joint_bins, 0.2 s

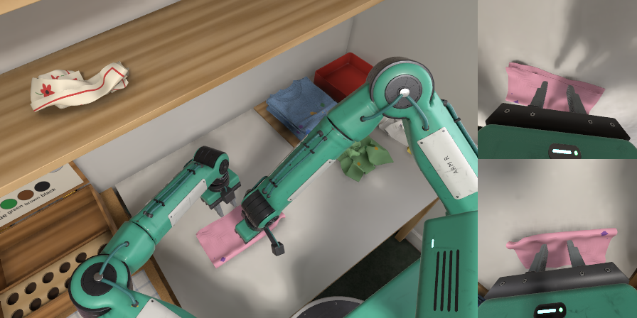R joints 131 -8 -127 108 117 -44 86, 457 95 54, 16 2 -99, -13 99 0, 40. L joints 103 31 -107 97 108 -81 -108, 569 118 53, -14 -2 -99, 17 -99 0, 40. Torso joints 474. Base. Camera 134 279 938, 52 -26 -81, -53 -84 -7

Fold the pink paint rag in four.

116 126 130 125 111 123 147 93 125 126 124 133 115 136 125 92 129 128 128 128
